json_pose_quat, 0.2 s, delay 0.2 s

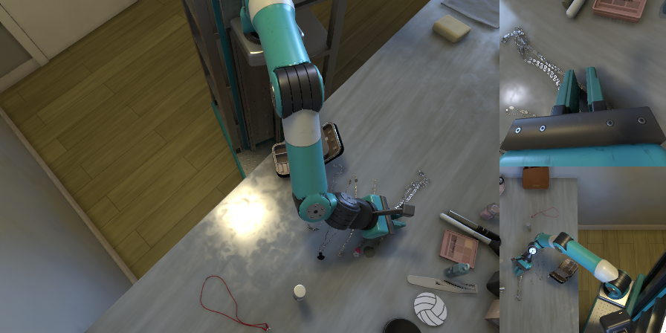R 816 -7 818, 26 77 -59, 95 -32 0, 14. Camera 944 -364 1637, -46 8 -89, 36 93 -10
{"arm": {"position": [0.816, -0.007, 0.818], "rotation": [0.264, -0.723, -0.520, -0.370], "gripper": 0.014}}

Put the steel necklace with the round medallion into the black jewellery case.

{"arm": {"position": [0.816, -0.007, 0.820], "rotation": [0.263, -0.724, -0.518, -0.371], "gripper": 0.000}}
